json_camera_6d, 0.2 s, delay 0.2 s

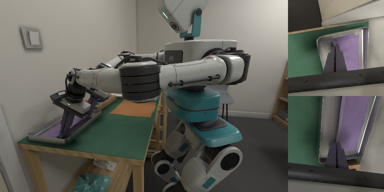R -305 92 777, -42 84 35, -89 -46 3, 2. L -341 149 601, -42 83 36, -89 -46 3, 2. Base. Camera 357, -1 -95 -31
{"right": {"position": [-0.305, 0.092, 0.777], "rotation": [-0.188, 0.301, -0.935, -0.887, -0.460, 0.030], "gripper": 0.002}, "left": {"position": [-0.341, 0.149, 0.601], "rotation": [-0.188, 0.305, -0.934, -0.888, -0.459, 0.029], "gripper": 0.002}, "base": [0.000, 0.000, 0.000]}

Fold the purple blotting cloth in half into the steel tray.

{"right": {"position": [-0.298, 0.100, 0.778], "rotation": [-0.187, 0.304, -0.934, -0.894, -0.448, 0.033], "gripper": 0.000}, "left": {"position": [-0.334, 0.156, 0.602], "rotation": [-0.188, 0.300, -0.935, -0.892, -0.450, 0.035], "gripper": 0.001}, "base": [0.000, 0.000, 0.000]}
